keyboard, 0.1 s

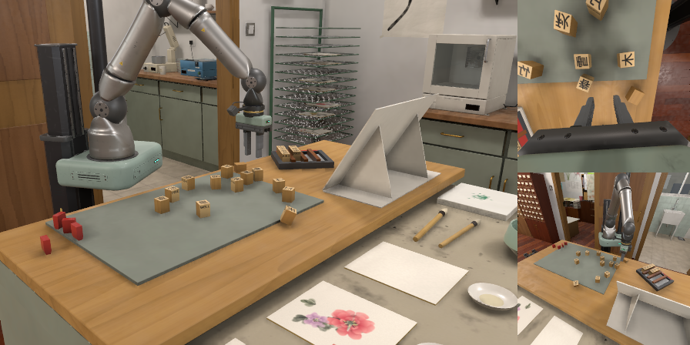R -13 383 1410, 0 100 0, -77 0 64, 35. Base. Camera 468, 0 30 95, 100 -1 0

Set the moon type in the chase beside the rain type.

> a19 s20 e6 x1
